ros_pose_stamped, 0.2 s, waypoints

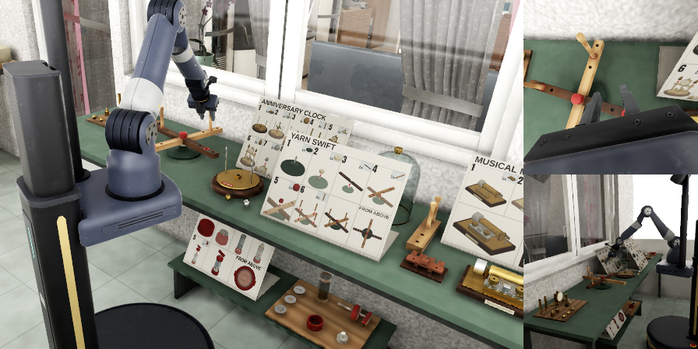R 541 375 920, 45 35 -82, 62 -78 0, 36. Base. Camera -399 -1088 1529, 58 68 -44, 78 -62 6
pose: {position: {x: 0.5408, y: 0.3753, z: 0.9197}, orientation: {x: -0.902, y: -0.314, z: -0.281, w: 0.095}}
gripper: {position: 0.0358}
base: {forward: 0.0000, left: 0.0000, turn_left: 0.000}

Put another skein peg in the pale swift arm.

pose: {position: {x: 0.5087, y: 0.3247, z: 0.9260}, orientation: {x: -0.906, y: -0.299, z: -0.286, w: 0.089}}
base: {forward: -0.0001, left: 0.0002, turn_left: 0.000}
